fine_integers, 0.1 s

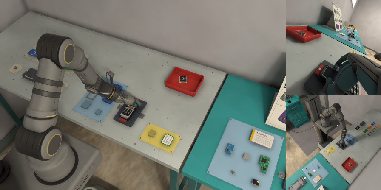R 467 -51 24, 40 -3 -92, 1 -100 3, 18, tips 15 17 91, 14 59 92, 5 37 56. Base. Camera -122 -498 962, 53 36 -77, 49 -87 -7
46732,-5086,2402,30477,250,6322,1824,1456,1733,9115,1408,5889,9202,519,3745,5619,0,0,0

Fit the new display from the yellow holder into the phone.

46665,-5228,2284,30557,203,6533,329,1410,1916,9014,1488,5384,9033,521,3744,5630,11,5,-2
